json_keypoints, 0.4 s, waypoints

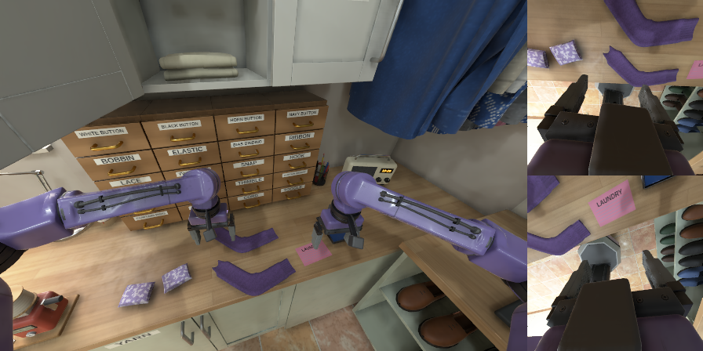R 433 -219 984, 0 0 -100, 9 -100 0, 94. L 460 132 984, 0 0 -100, 9 -100 0, 94. Base. Head -2 37. Camera 138 -4 1460, 80 -3 -60, -4 -100 0
{"right": {"points": [433.0, -219.5, 1104.4, 427.7, -162.4, 984.6, 437.5, -276.0, 984.3]}, "left": {"points": [460.3, 131.8, 1103.8, 465.5, 75.1, 983.7, 455.0, 188.6, 983.8]}, "base": [0.0, 0.0, 0.000], "head": [-0.036, 0.646]}

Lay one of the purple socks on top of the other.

{"right": {"points": [431.8, -219.7, 1104.5, 426.7, -162.7, 984.6, 436.5, -276.3, 984.3]}, "left": {"points": [459.2, 131.5, 1104.6, 464.6, 74.8, 984.5, 454.1, 188.3, 984.6]}, "base": [49.2, 4.2, 0.178], "head": [-0.036, 0.643]}
